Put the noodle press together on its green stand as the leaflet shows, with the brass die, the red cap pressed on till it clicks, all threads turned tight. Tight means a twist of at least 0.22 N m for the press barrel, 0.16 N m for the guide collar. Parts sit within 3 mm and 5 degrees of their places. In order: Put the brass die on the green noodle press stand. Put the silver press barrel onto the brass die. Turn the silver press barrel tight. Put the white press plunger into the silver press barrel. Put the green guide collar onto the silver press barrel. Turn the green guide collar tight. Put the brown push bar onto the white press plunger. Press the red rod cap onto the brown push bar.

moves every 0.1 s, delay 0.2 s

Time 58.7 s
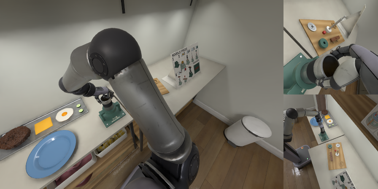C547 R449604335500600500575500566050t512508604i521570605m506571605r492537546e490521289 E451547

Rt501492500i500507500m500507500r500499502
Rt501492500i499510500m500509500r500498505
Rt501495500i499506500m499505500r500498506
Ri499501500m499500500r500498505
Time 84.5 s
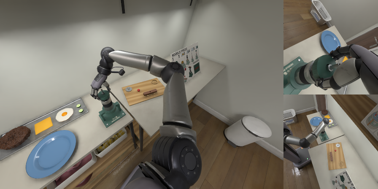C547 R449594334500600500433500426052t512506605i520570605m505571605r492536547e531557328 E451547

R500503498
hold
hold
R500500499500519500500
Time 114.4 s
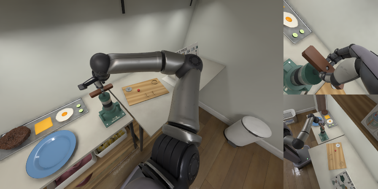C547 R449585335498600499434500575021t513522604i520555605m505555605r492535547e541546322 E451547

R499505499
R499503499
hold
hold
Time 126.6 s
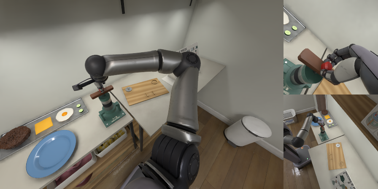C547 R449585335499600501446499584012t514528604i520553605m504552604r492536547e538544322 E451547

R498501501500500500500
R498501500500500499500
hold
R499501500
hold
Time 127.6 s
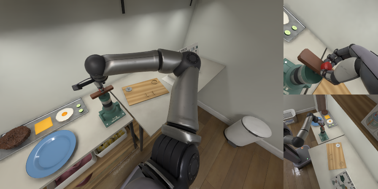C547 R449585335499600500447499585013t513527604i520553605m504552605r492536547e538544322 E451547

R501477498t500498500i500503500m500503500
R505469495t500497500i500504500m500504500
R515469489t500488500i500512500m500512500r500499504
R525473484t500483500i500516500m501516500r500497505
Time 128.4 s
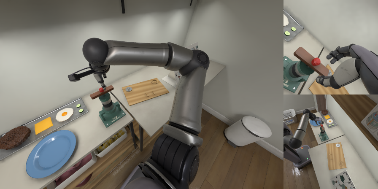C547 R456572331500600500446500584047t513510604i520570605m505570605r492534551e544542319 E451547

R511499492
R505499495
hold
hold
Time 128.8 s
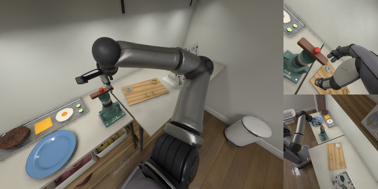C547 R464571326500600500446500584053t513507604i520572605m505572605r492534555e549547320 E451547

hold
hold
hold
hold
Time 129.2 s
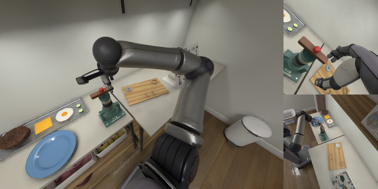C547 R464571326500600500446500584053t513507604i520572605m505572605r492534555e549547320 E451547

hold
hold
hold
hold
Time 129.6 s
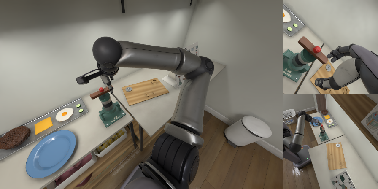C547 R464571326500600500446500584053t513507604i520572605m505572605r492534555e549547320 E451547

done
